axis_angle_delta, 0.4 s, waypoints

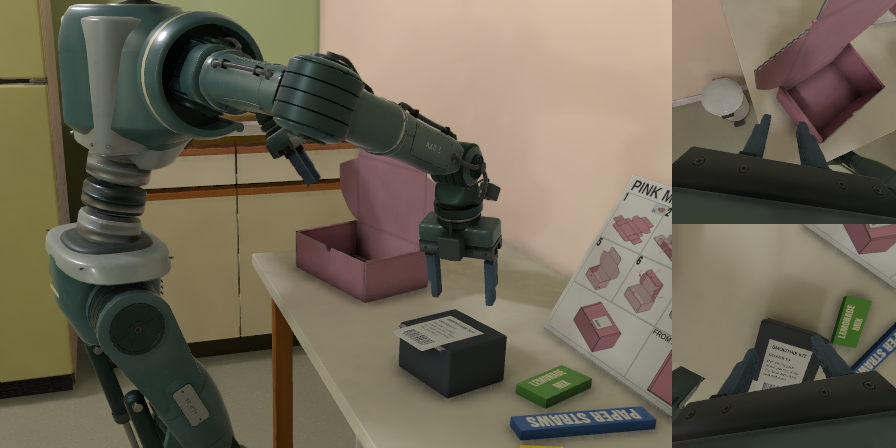R 358 -450 904, 19 6 -98, 49 -87 4, 74. L 438 148 953, 39 -43 -81, -70 -71 4, 36. Base. Camera -373 -1259 1320, 51 82 -28, 85 -53 1

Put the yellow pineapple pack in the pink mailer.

right position: -3.5 -9.8 -0.5; rotation: -0.20 0.32 0.93 9.4
left position: 2.0 1.2 1.4; rotation: -0.12 -0.28 -0.95 17.1
base: 0.0 0.0 0.0
